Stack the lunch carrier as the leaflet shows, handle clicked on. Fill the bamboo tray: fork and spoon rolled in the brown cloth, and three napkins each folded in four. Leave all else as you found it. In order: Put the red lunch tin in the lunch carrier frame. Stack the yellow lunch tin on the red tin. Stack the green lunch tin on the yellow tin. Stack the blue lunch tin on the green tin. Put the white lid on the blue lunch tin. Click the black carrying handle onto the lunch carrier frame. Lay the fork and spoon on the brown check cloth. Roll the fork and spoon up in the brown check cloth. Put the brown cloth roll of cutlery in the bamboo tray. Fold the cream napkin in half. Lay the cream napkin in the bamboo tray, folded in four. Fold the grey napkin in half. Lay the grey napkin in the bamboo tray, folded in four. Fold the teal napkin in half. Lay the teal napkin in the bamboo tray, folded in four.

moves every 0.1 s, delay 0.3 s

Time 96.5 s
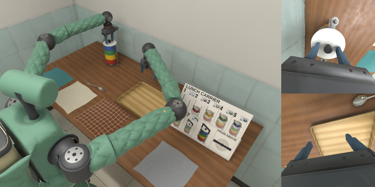C543 R509750571500600500574500432110e538712448 L431739673500600500433500425055e334690589

L499473496
L497473490
L495475483e500493498
L491484473e488494498
L488493465
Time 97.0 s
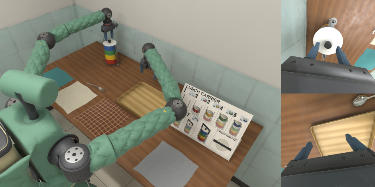C543 R509750571500600500574500432110e538712448 L431730672500600500433500425055e334686588

L486498461500501500500
L487500460
L487501459
L487500459e479503497
L487499459
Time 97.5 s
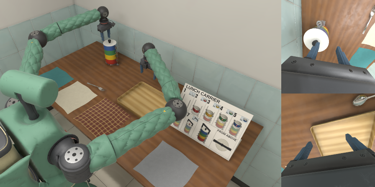C543 R509750571500600500574500432110e538712448 L426724658500600501433500426055e320684587

L487499459
L486501460
L486500460e482504496
L487500459
L487499458
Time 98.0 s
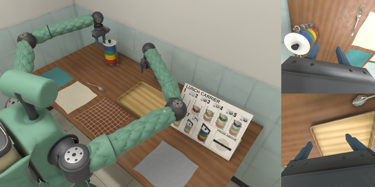C543 R509750571500600500574500432110e538712448 L418726634500600501433501426055e300687584

L487500459
L487500459
L486501459e485504495
L487500461e486502495
L488499465
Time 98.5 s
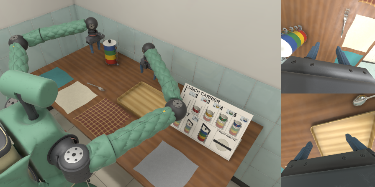C543 R509750571500600500574500432110e538712448 L410726612500600501433501426055e288690580

L491499471
L493500477
L495500483
L497499490
hold
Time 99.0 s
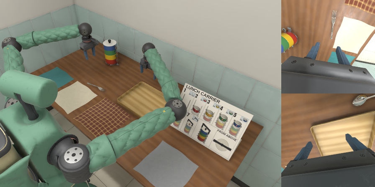C543 R509750571500600500574500432110e538712448 L404727594500600501433501426055e280691577

hold
hold
R500498498 L500497499
R500495498e496500506 L500495499e504496502
R500491498e496496506 L500491498e504492502
R500488498e496492506 L500488498e505489502
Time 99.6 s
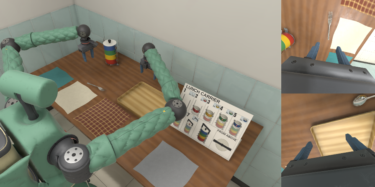C543 R509750571500600500574500432110e538712448 L403727591500600500433500426055e279692577

R500485498e496490507 L500485498e505487502
R500482499e495488507 L500481498e505485503
R500478499e495483507 L500478498e505481503
R500476499e496480507 L500476499e505478502
R499476498e495483507 L500476499e505481502
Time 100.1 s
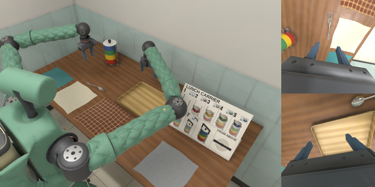C543 R509745570500600500574500432110e538706448 L403722591500600500433500426055e279685577

R500479498e495486507 L500478498e506484503
R500479499e496485507 L501479498e505483503
R500480499e496484507 L501480498e505482503
R500478498e496483507 L500479498e504480502
R500479498e496483507 L500479498e504481502
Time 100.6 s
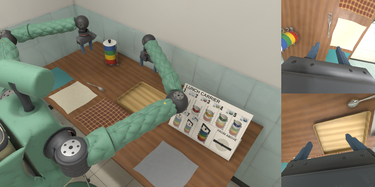C543 R509733571500600500574500432110e538695448 L403710591500600500433500426055e279674577

R500480498e495485507 L500479498e505483503
R500480498e495485507 L500480498e505482503
R500477499e495482507 L500478499e504479503
R500476499e495481507 L500476499e505478502
R499480498e495485507 L500479498e506483503
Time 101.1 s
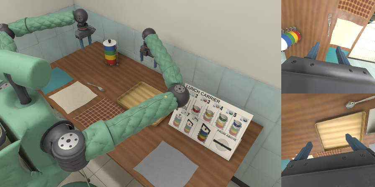C543 R509724570500600500574500432110e538686448 L403701591500600500433500426055e279666577

R500481498e495486507 L500480498e505484503
R500480499e495484507 L500480498e505481503
R500478499e495482507 L500477498e505479502
R500481498e495485507 L500481498e505482503
R500480498e496484507 L500480498e505482503
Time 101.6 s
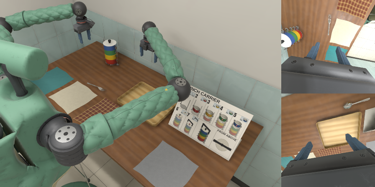C543 R509712571500600500574500432110e538673448 L403689591500600500433500426055e279653577

R500476498e495481507 L500477498e506479503
R500477498e495482507 L500476498e506479503
R500477498e495482507 L500476498e506479503
R500478498e495482508 L500478498e506479503
R500477498e495482508 L500477498e506479503
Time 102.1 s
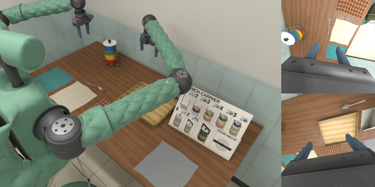C543 R509701571500600500574500432110e538662448 L403678591500600500433500426055e279642577

R500476498e495481508 L500476498e506478503
R499476498e495480508 L500476498e506478503
R499476498e495480508 L500475498e506478503
R500476498e495480508 L500475498e506477503
R500476498e495481508 L501476498e506477503
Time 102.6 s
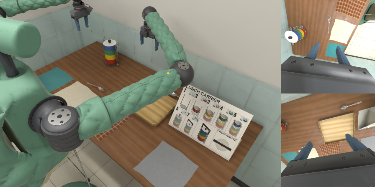C543 R509689571500600500574500432110e539650448 L403666591500600500433500426055e279630577

R500476498e495480508 L501475498e506477503
R500476498e495480508 L500476498e506478503
R500476498e495480508 L500476498e506478503
R500476498e494481508 L500476498e506478503
R500477498e494482509 L500476498e506479503
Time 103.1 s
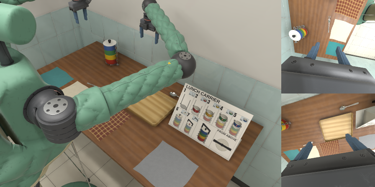C543 R509676571500600500574500432110e539638448 L403653591500600500433500426055e279617577

R500477498e494482509 L500477498e506479503
R500478498e494482508 L500478498e506479503
R500480498e495483508 L500480498e506480503
R500484498e495485508 L500484498e505482503
R500488498e495490508 L500488498e506487503
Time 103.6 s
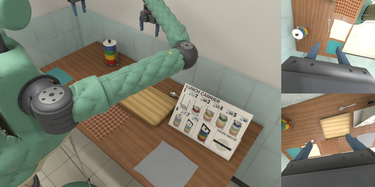C543 R509666571500600500574500432110e539628448 L403642591500600500433500426055e279607577

R500491498e494494509 L500490498e506492503
R500495498 Le506496503
hold
hold
R500498498
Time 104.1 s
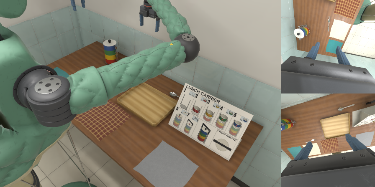C543 R509658571500600500574500432110e539620447 L403635591500600500433500426055e278599577

B501495500
B505484501
B509470502
B513458502
B515451503
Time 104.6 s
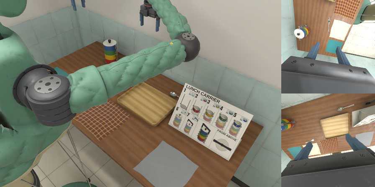C543 R511658570501600500574499432110e542620446 L404635591500600500433500426055e282598575

B516449504
B515453502
L493499502500500499500 B511464500
B507477500
L490500503
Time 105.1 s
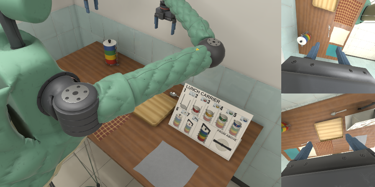C543 R537658558499600500574501433110e565620436 L430634578499600501433500425055e304598563

hold
hold
hold
hold
hold
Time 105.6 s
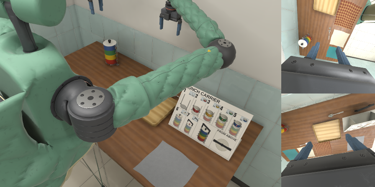C543 R538658558501600500574499433110e569619435 L431635577501600500434501425055e306600560

hold
hold
hold
hold
R499499498 L499498498
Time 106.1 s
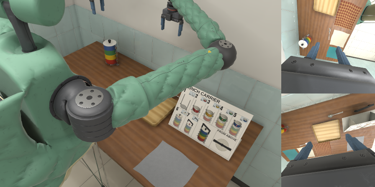C543 R541658556500600500574500433110e570620433 L434635576500600500433500426055e309598561

R505503496500501500500
R511509493499504501500e497501504 Le508499504
R516516490497507501500e498498503 L503498497
R520522488496511501500e498497502 Le506501503
R523528486495514501500e499495502
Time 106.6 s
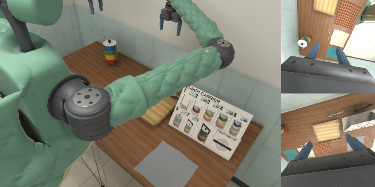C543 R540660556500600499573499431110e571619433 L433635577500600500433500425055e308598561

R530533482494517501500e501494498
R537538476493519501500e503496494
R544539471493522501500e504494492
R550541466493525500500e504495493
R556540461493527499500e504494493
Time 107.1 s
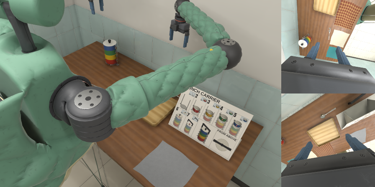C543 R556678548496599488550492414110e574615427 L433635577500600500433500425055e308599561

R560538456493528498500e504493492
R559534454493528498500e503495492
R559531452494528497500e504498491
R557526452495527496500e504500493
R553521453496526496500e503498492
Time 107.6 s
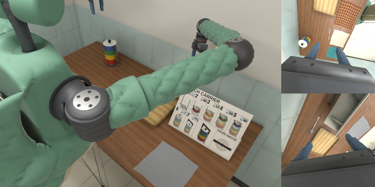C543 R587700527489597478502478402110e579609416 L433635576500600500433500425055e308599561

R547517456497523496500e503502495
R543513460497520496500e501502498
R534510466497515497500e500505501
R526505474498512498500e499505504
R517503482499508498500e499507506
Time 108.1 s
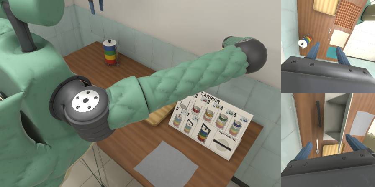C543 R614713503485596477456473414110e583604406 L433635576500600500433500425055e308599560

R507500491e498508510
Re498511511
hold
hold
hold
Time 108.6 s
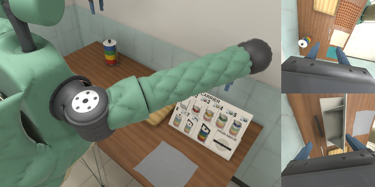C543 R623715495484596477445472421110e583602404 L433635577500600500433500425055e308599560

hold
hold
R500498496
R501497495
hold
hold
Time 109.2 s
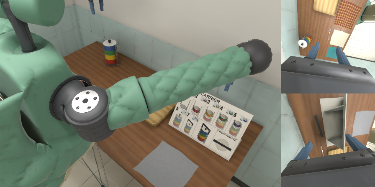C543 R622715495484596477446472421110e584602403 L433635577500600500433500425055e308599560

hold
R501502500500501500482
R503506501500501500460e498522514
R505510503500500500460e499531514
R506513503500500500460e499536511
R504518501500500500465e498536511
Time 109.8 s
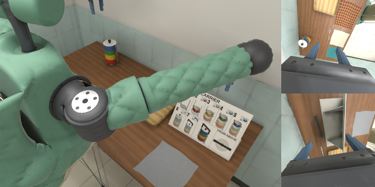C543 R623715495484596477445472421110e584604403 L433635577500600500433500425055e308599560

R502522499e498538511
R500522499e498537511
R499523498e497536511 Le509498504
R499524498
R500524498
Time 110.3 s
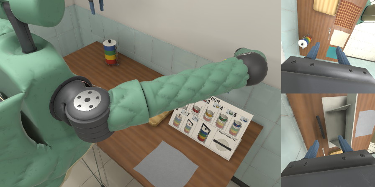C543 R625725497484596477445472421054e585619403 L433635577500600500433500425055e308599560

R499524498
R499523498
R499523498
R500524498
R500524498e489524521
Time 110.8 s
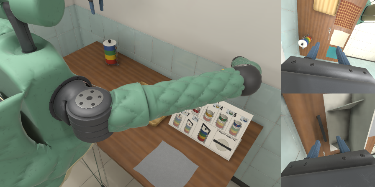C543 R625739496484596477445472421054e584630405 L433635577500600500433500425055e308599560

R500523498
R500523499
R499523498
R499520498
R500516498
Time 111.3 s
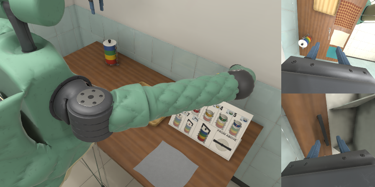C543 R625752496484596477445472421054e582639409 L433635577500600500433500425055e308599560

R499512498
R500508498
R500503498
hold
hold
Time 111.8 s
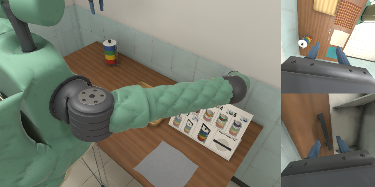C543 R625762496484596477445472421054e580645411 L433635577500600500433500425055e308599560

hold
R500500498
R499501498
R499503498
R499503498
R499504498
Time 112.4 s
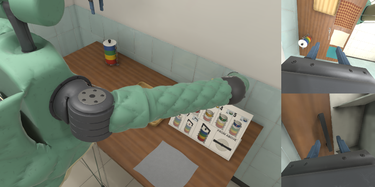C543 R625764496484596477445472421054e580646412 L433635577500600500433500425055e308599560

R499503498
R499504497e490511515
R499504497
R499503498
R499504498
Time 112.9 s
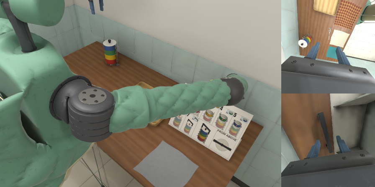C543 R624767496484596477445472421054e579648412 L433635577500600500433500425055e308599560

R499504498
R499504498
R499504498
R498504498
R498504498
